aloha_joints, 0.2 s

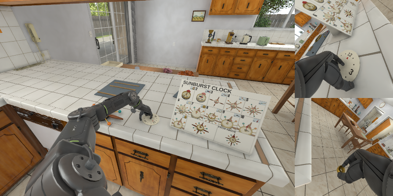R joints 81 19 -80 44 51 -63 51, 742 -202 107, 0 0 -100, 95 -32 0, 8, tips 13 26 104, 12 56 106, 5 38 53, -9 36 47, -18 35 42. L joints 35 67 -36 62 100 -57 -51, 518 527 13, -3 1 -100, -88 47 3, 35, tips 12 -6 105, 13 -71 105, 5 -37 62, -9 -34 55, -18 -33 50. Torso joints 799. Base. Head 48 33. Camera 114 67 570, 56 62 -54, 74 -67 0
[0.607, 1.168, -0.624, 1.082, 1.738, -1.001, -0.890, 0.44, 0.012, -0.006, 0.105, 0.013, -0.071, 0.105, 0.005, -0.037, 0.062, -0.009, -0.034, 0.055, -0.018, -0.033, 0.050, 1.412, 0.328, -1.397, 0.774, 0.896, -1.096, 0.882, 0.09, 0.013, 0.026, 0.104, 0.012, 0.056, 0.106, 0.005, 0.038, 0.053, -0.009, 0.036, 0.047, -0.018, 0.035, 0.042, 0.799, 0.000, 0.000, 0.000, 0.833, 0.571]

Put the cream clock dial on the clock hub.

[0.611, 1.162, -0.625, 1.069, 1.737, -1.005, -0.898, 0.44, 0.013, -0.005, 0.105, 0.013, -0.070, 0.105, 0.005, -0.037, 0.062, -0.009, -0.034, 0.055, -0.018, -0.033, 0.050, 1.413, 0.322, -1.398, 0.769, 0.895, -1.097, 0.882, 0.00, 0.015, 0.042, 0.099, 0.015, 0.040, 0.101, 0.005, 0.038, 0.053, -0.009, 0.035, 0.047, -0.018, 0.035, 0.042, 0.799, -0.004, -0.047, 0.063, 0.831, 0.572]
